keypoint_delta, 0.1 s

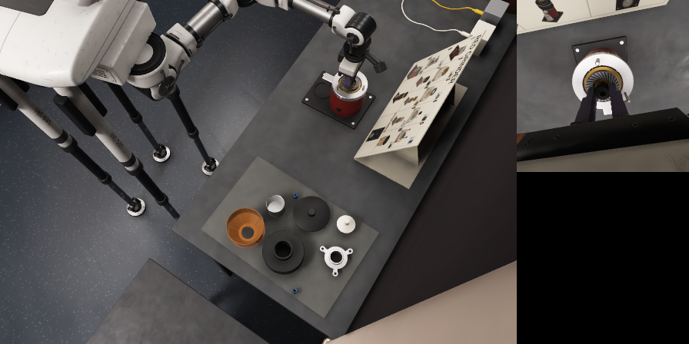R 184 1172 780, 0 100 0, -50 0 -87, 22. Base. Camera 1324, -8 92 38, 100 8 0

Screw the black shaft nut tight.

R499500499499500475506500525 B500500500
